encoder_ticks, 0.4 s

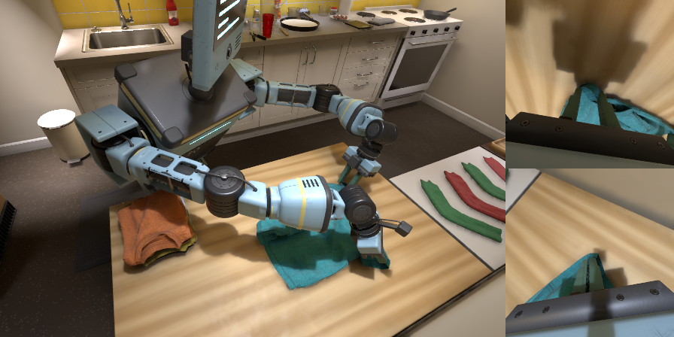R joints 124 -12 -88 30 -107 57 -154, 766 72 27, 54 21 -82, 35 -94 -1, 2. L joints 118 48 -76 84 104 -93 105, 569 263 27, -13 -32 -94, 93 -37 0, 30. Torso joints 272. Base. Camera 704 -424 648, -46 57 -68, 75 66 4
3456,1913,1043,2392,832,2698,295,2,3389,2594,1185,3005,3227,989,3245,30,272,0,0,2048

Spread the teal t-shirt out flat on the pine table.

3456,1913,1044,2392,833,2698,294,0,3402,2594,1189,3005,3228,968,3233,33,272,0,0,2048
